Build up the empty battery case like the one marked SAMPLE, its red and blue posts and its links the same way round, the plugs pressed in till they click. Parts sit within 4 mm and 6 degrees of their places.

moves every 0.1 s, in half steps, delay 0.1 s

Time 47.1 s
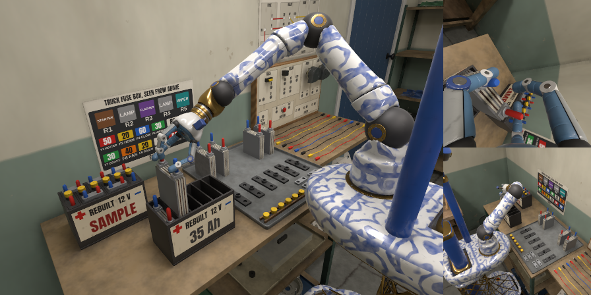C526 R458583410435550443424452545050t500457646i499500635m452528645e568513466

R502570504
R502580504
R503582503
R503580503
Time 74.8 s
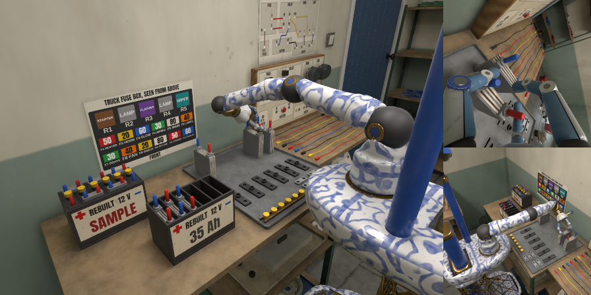C526 R538616564567549556574456449051t500458646i499500635m452530645e562561489

R498472496
R498476496497500503500
R501484497
hold
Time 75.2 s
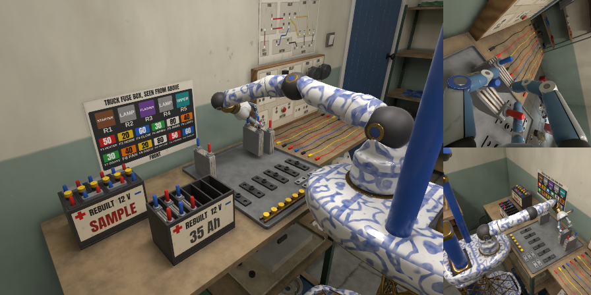C526 R537612564567549556574456449051t500458646i499500635m452530645e563559489

hold
R498492496
hold
hold
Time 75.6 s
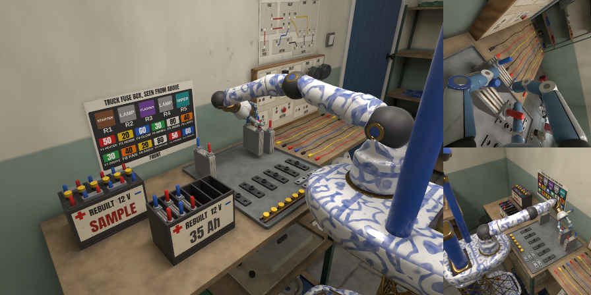C526 R537612564567549556575456450051t500458646i499500635m452530645e563558489

R500492496
hold
hold
hold
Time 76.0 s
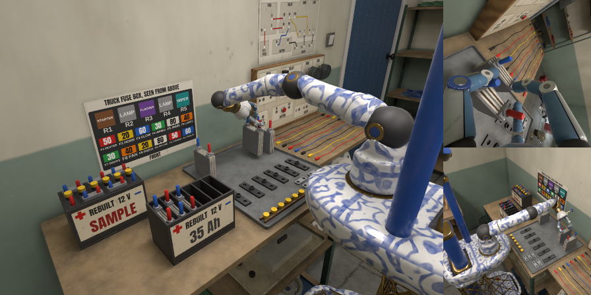C526 R537612564567549556575456450051t500458646i499500635m452529645e563558489

R500490496
R498486496498498501500
R496480495498494501500
R495476494498490501500
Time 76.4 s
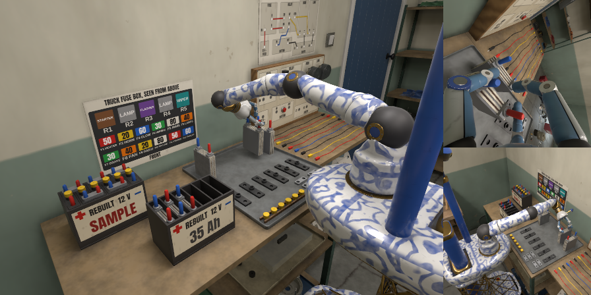C526 R537611564567549556575456450051t500458646i499500635m452529645e563558489

R494466492498486501500
R492458493496482502500
R487448491496478502500
R486442489497474499500
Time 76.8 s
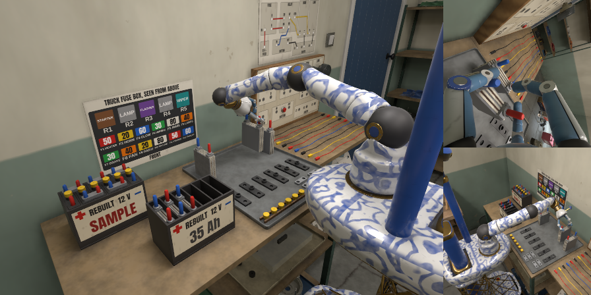C526 R536606563560549563579456458051t500458646i499500635m451529645e568550490

R483438488497470499500e539444499
R483436486496468500500
R483438486496464500500
R482442484497464499500
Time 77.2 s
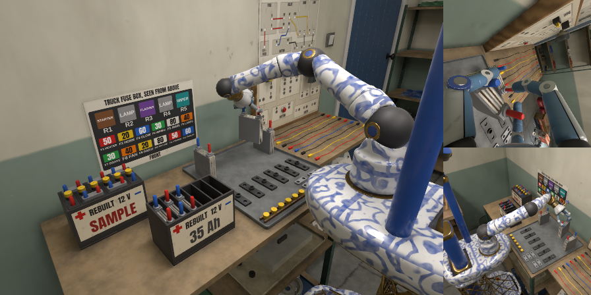C526 R532596562548549573585454474051t500458646i499500635m451529645e576538490

R479448483498464501500
R478454481496466502500
R479460479497466499500
R479462479497464499500
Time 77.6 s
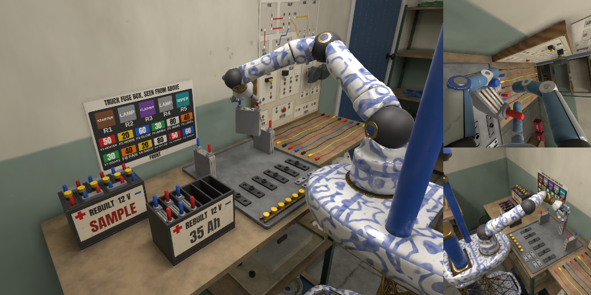C526 R526585559524549584588453501051t500458646i499500635m451529645e585527487

R479466479498464501500
R478466477498464501500
R478470472496464500500e543476489
R478470471496464500500
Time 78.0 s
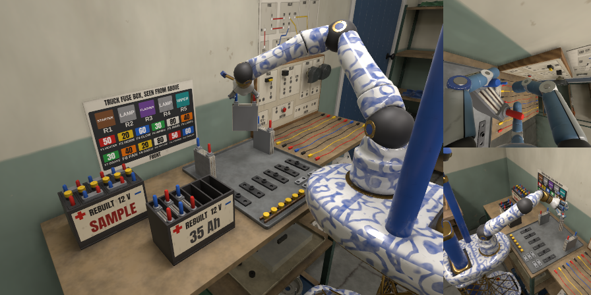C526 R521579556504548588585453522051t500458646i499500635m451529645e594519484

R479472470498464501500
R480472465498464501500
R478474462498464501500
R478478457497462499500
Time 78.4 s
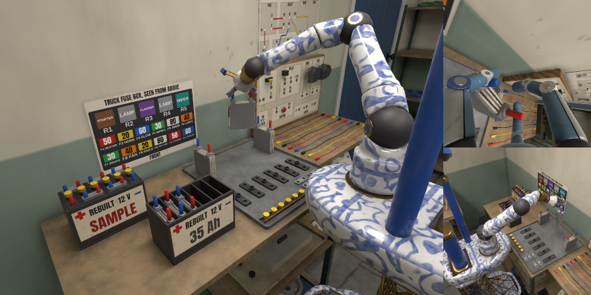C526 R515574548478549585575453547051t500458646i499500635m451529645e603514481

R478480453497462499500
R478482448497464499500
R477484445499464498500e529492491
R475486441499464498500e528496494
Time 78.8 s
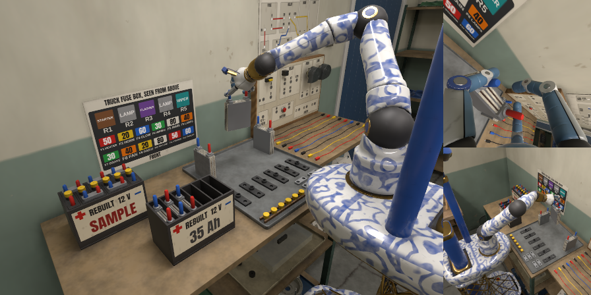C526 R509571538455549575559453566051t500458646i499500635m451529645e611510477

R475488437498464501500e524496491
R477490431498464501500
R475492426497462499500
R476494425497464499500
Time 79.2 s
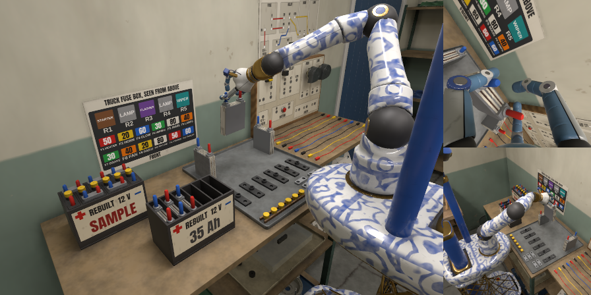C526 R503570526439548563542452577051t500458646i499500635m451529645e618510476

R477498421499464498500
R475498417499462498500e506498495
R474500415499462498500
R476500414497464499500
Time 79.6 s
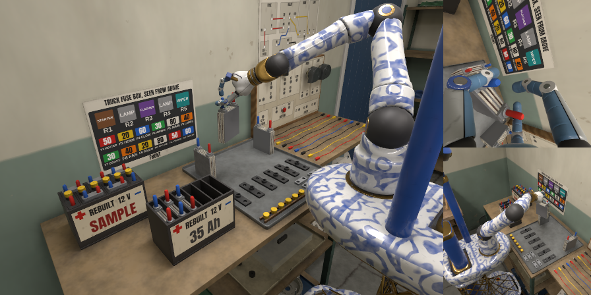C526 R496570507423548541516452586051t500458646i499500635m451529645e621510476

R476502414497464499500
R474502411499462498500
R477502412501462497500
R477502412499462498500
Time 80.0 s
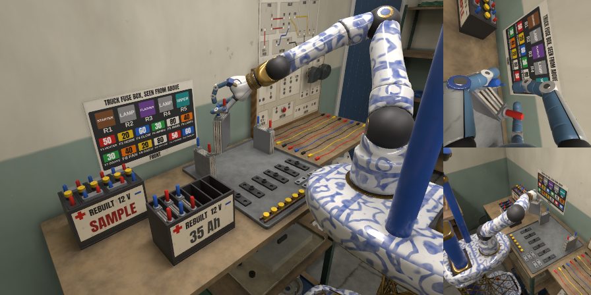C526 R490571488414548519493452588051t500458646i499500635m451528645e619511477

R477502412499462498500
R478502413499464498500
R478500413501464497500
R480500413501464497500
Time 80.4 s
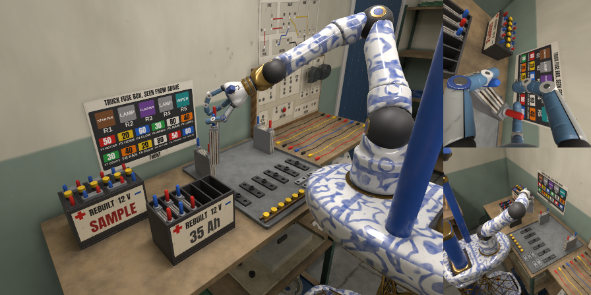C526 R484573468412548495469452582051t500458646i499500635m451529645e614511478

R480502414501464497500
R479502415501464497500
R479500417501464497500e440474466
R482500418501464497500e438476465
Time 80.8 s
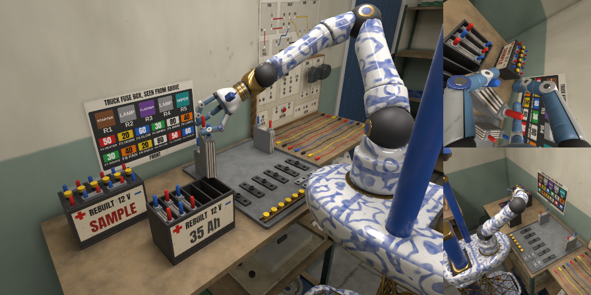C526 R479575449417548472448452571051t500458646i499500635m451528645e604509477

R483498424502468499500e443484471
R484498432502472499500e447490476
R487498444502476499500e455494479
R492498455502480499500e465494481
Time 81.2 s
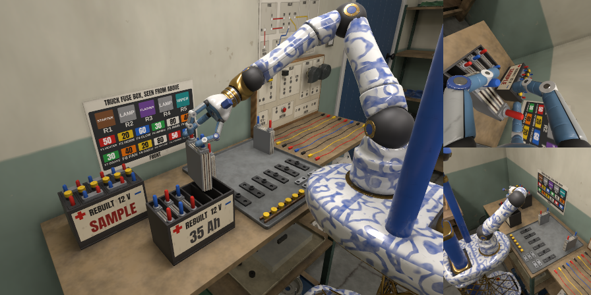C526 R474576431427548452432452556051t500458646i499500635m451528645e592508473

R497496469502486499500e474494481
R499494478502490499500e482494484
R500492487504494498500m529477496e488492484
R501494493e492492488
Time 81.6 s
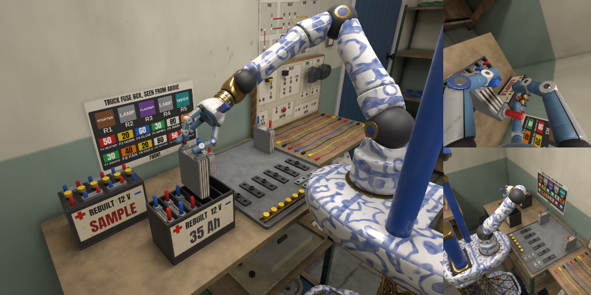C526 R473576423433548443426452548051t500458646i499500635m450528645e586509472

R503494497504498498500e495492489
Re498492490
R503494503503500497500
hold
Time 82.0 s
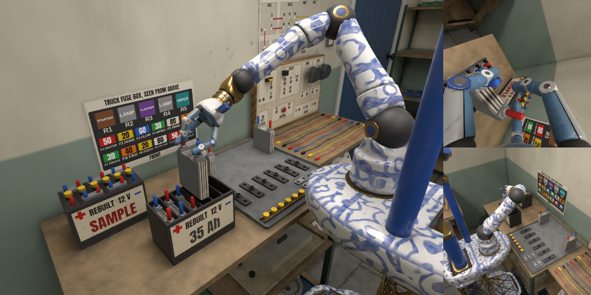C526 R472577422434549443425452546051t500458646i499500635m451529645e585509472

R504492500504500498500
hold
hold
R503494501
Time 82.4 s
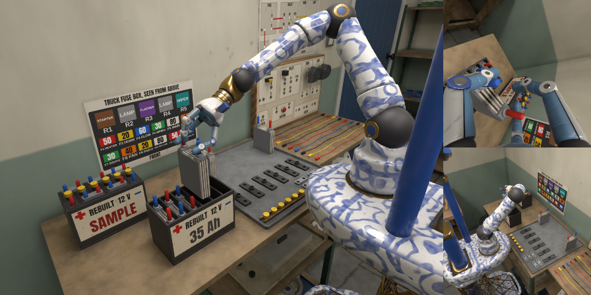C526 R472577422435550443425453545051t500458646i499500635m451529645e585508471

R503494501504500498500
R503496501
R505500502
R505504502
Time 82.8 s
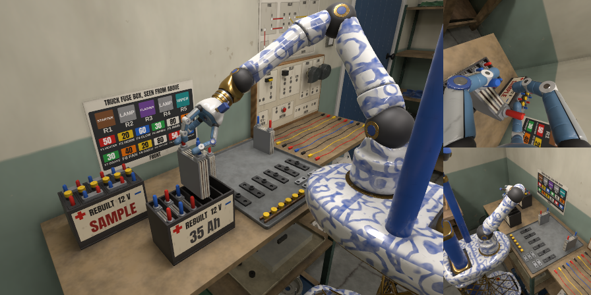C526 R472577422435550443424453545051t500458646i499500635m451529645e584508470

R505510502
R507512501504498500500
R507514501
R505510502
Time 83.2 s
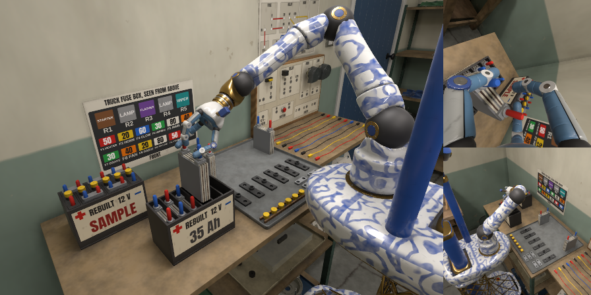C526 R473580422435550443424452544051t500458646i499500635m451529645e584510473

R504506500
R503502501
hold
hold
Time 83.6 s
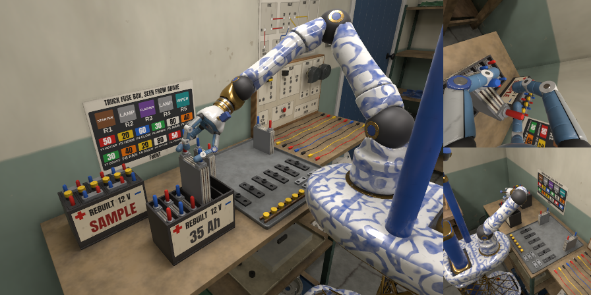C526 R473583422435550443424452544051t500458646i499500635m451529645e583512475

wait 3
R503494503
hold
R503494503
hold
hold
R503520503
R503548503
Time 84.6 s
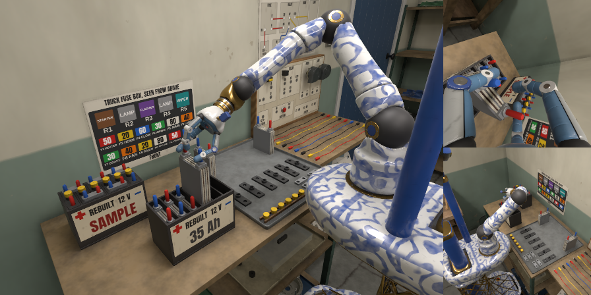C526 R473583423435550443424452544051t500458646i499500635m451529645e583512474

R502568504
R503576503
R503584503m530477496
R502584504
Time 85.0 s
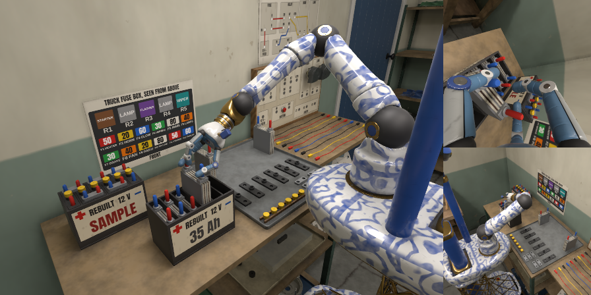C526 R473598423435550443424452544051t500458646i499500635m451528645e579525484

R504572505
R504556505
R504538505
R505524506
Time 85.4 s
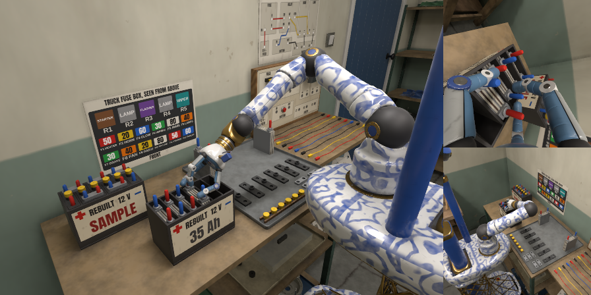C526 R473614422435550443424452544051t500458646i499500635m452529645e575541491

R505508506
hold
Rm527473496
hold
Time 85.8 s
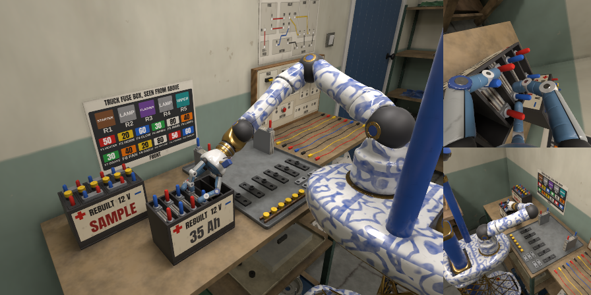C526 R473618422435550442424453545050t500460646i499500635m453531645e575545492

R501504506503500501500t500516496m523483499
R501500506t500506499m507493501
R501496506t500499500m500499501
R501494506t500498500i501501500m499499500
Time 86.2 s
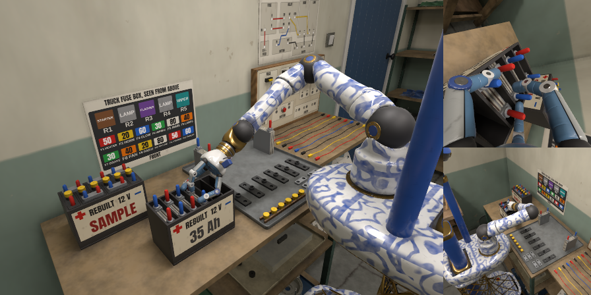C526 R473618422435549442424453546050t500460645i499500635m453533645e575546492

R503492505t500498500i502501500m499499500
R503492505t500499500i503502500m499499500
R503490505t500496501i509505504m496501501
R502486504t500490501i524514509m490503501
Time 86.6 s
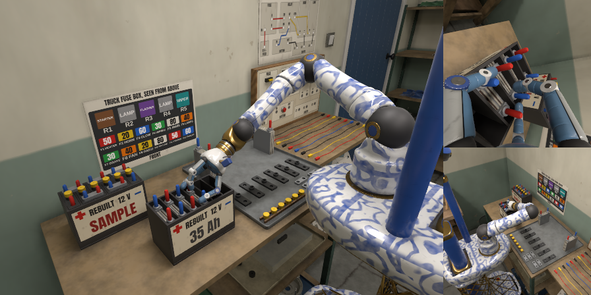C526 R473617423434549443425452545055t500454646i500500635m450533646e575544492

R501484502t500484500i536520510m485505500
R503490501t500478499i542524508m485506500
Rt500484499i535520504m490504500
Rt500496500i523513501m497501500
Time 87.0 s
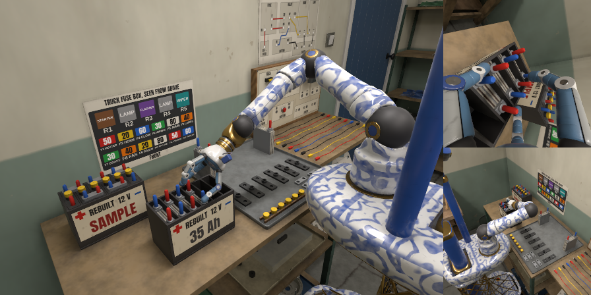C526 R473614423435550443424452544101t500437646i532519646m436538646e576541491

Rt500504501m502498501
Rm504498500
Rt500503500i502501500m504498500
Rm504498500
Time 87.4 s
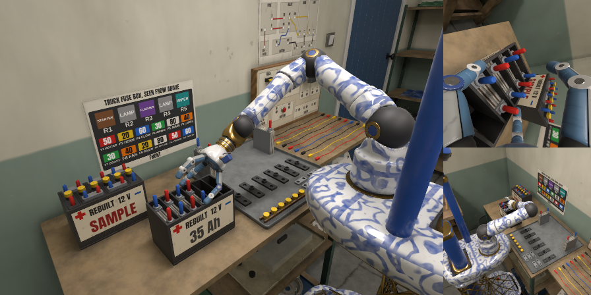C526 R473614423435550443424452544121t500434647i555531647m434538647e576541491

R497500499i501501500m503498500
Rm504498500
Rm504497500
Rm504497500
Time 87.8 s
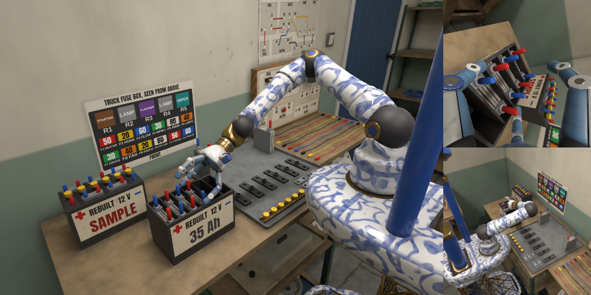C526 R473614423435550443424452544117t500435646i556532647m440535647e575541491

Rm504498500
R500486500t500492500i507504500m496502500
R501460502
R503442516
R501438541
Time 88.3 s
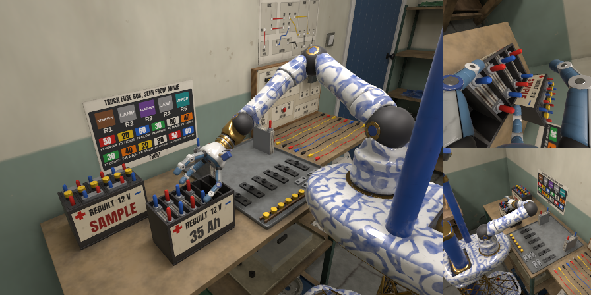C526 R473612423435550443424452544121t500432647i559534647m440535647e576537490

R501450568498502501500
R501474588497502499500e523468487
R501492597497502499500e515484495
R501498598
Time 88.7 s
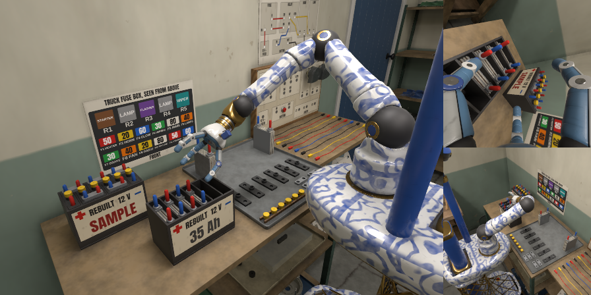C526 R474601437434550444425453545129t500427646i562536647m437536647e582526485

R501500598500502500500
R502500600499502498500
R501498598497502499500
R501498598
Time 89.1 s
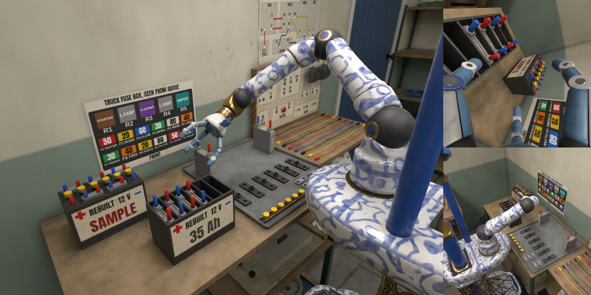C526 R474600458434550444425454547129t500427646i562536647m437536647e584526486

R501500598499504498500
R501500598
R501500598
R501500598500502500500
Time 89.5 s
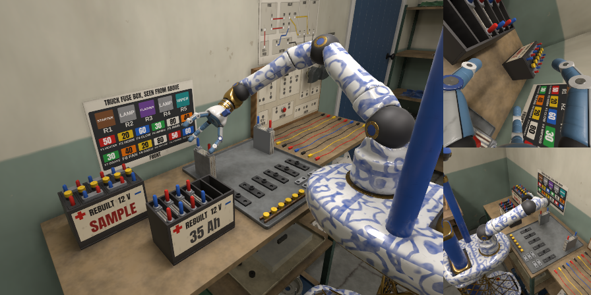C526 R475600480434550444425455549129t500427646i562536647m437536647e583531489

R501504597497504499500
R501512594
R501526574
R500540544500502500500
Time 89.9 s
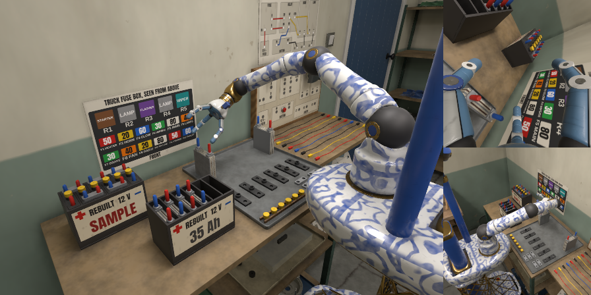C526 R475601499434550445425456550129t500427646i562536647m437536647e579541492

R499534516
R500518504
hold
R500500500
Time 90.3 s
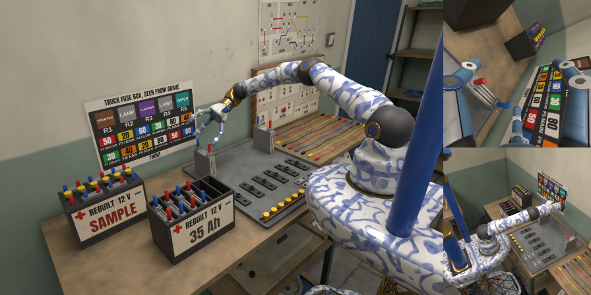C526 R475608507433550445426457551129t500427646i562536647m437536647e576548494

hold
R497508497
R491522495
R490532493
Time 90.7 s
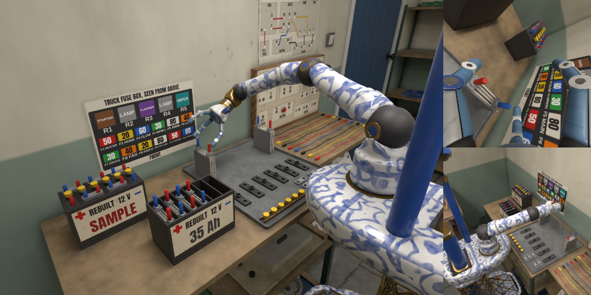C526 R475609507433550445426456551129t500427646i562536647m437536647e576549494

R494536496
R497534499
R498532501
R500524500
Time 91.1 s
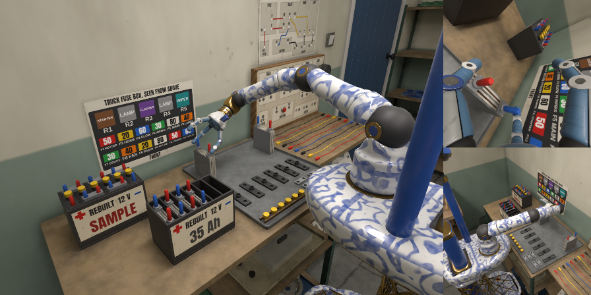C526 R473617507433550445426456551129t500427646i562536647m437536647e574554494

hold
hold
hold
hold
Rt500508500i496497500m504498500
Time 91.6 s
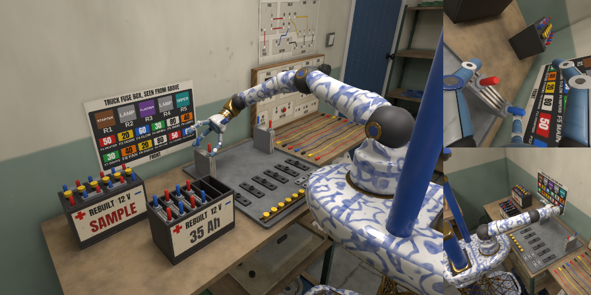C526 R473619507433550445426456551129t500427646i562536647m437536647e574555494

Rt500513500i491495500m509495500
Rt500513500i490494500m510494500
Ri490495500m510494500
Ri490494500m510494500
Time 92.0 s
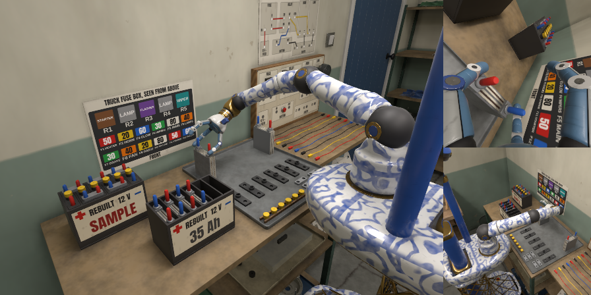C526 R473619507433550445426456551108t500440646i554531647m445531647e574555494

Rt500503500i490494500m499501500
Rt500504500i490494500
Rt500507500i490494500
Rt500508500i490494500
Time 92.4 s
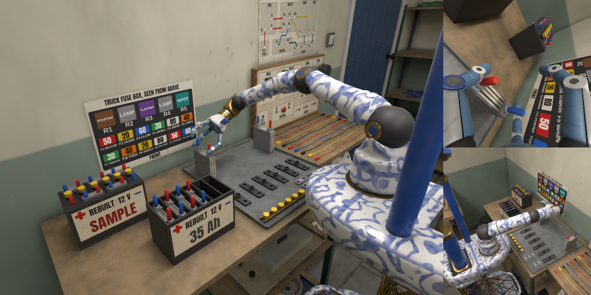C526 R473619506433550445426456551096t500444646i542524647m446532647e574556494

Rt500508500i490494500
Rt500507500i489494500
Rt500494500i489494500
Ri489494500
